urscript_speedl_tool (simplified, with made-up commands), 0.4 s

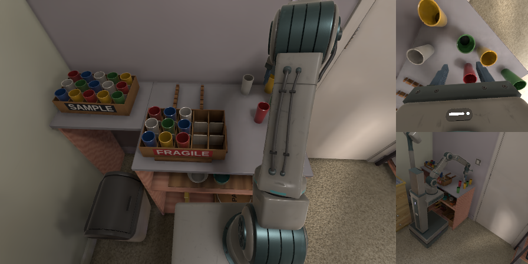R 313 543 622, 0 100 0, 68 0 -73, 67. Base. Head 0 54. Camera 685, 0 81 58, 100 0 0

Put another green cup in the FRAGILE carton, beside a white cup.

speedl(in_tool([0.092, 0.020, 0.037, 0.00, 0.00, 0.00]), a=5)
rq_move(99)
set_base([0.000, 0.000, 0.000])
set_head([0.00, 0.00])
